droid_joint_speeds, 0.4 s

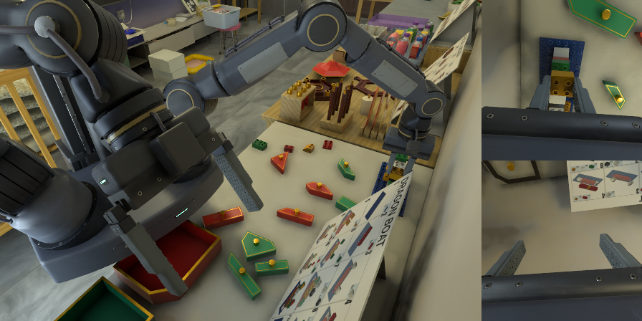R joints -13 13 27 100 -49 51 45, 494 -52 437, 63 12 -77, -19 98 0, 110. L joints 30 47 -23 65 2 57 63, 457 584 116, -1 0 -100, -95 -32 0, 30. Torso joints 544. Base. Camera 662 -159 692, -59 51 -63, 67 74 -3

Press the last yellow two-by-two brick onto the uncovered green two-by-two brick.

[0.00, 0.00, 0.00, 0.00, 0.00, 0.00, 0.00, 0.00, 0.01, 0.01, 0.02, -0.02, 0.01, 0.01, -0.02, 1.00, 0.000, 0.000, 0.000, 0.000]
